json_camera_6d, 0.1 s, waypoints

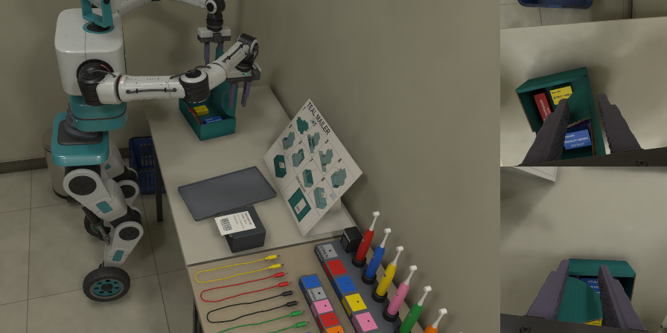R -50 -241 1811, -15 70 70, -92 16 -35, 41. L -157 -423 2008, -8 81 58, 92 -16 36, 41. Base. Camera 1997, 9 -75 -65
{"right": {"position": [-0.050, -0.241, 1.811], "rotation": [0.359, 0.696, -0.623, -0.922, 0.158, -0.354], "gripper": 0.041}, "left": {"position": [-0.157, -0.423, 2.008], "rotation": [-0.385, -0.563, 0.731, 0.919, -0.164, 0.359], "gripper": 0.041}, "base": [0.000, 0.000, 0.000]}

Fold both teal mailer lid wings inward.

{"right": {"position": [-0.049, -0.241, 1.812], "rotation": [0.357, 0.699, -0.620, -0.922, 0.158, -0.353], "gripper": 0.041}, "left": {"position": [-0.157, -0.423, 2.007], "rotation": [-0.381, -0.565, 0.732, 0.921, -0.159, 0.357], "gripper": 0.041}, "base": [0.000, 0.000, 0.001]}
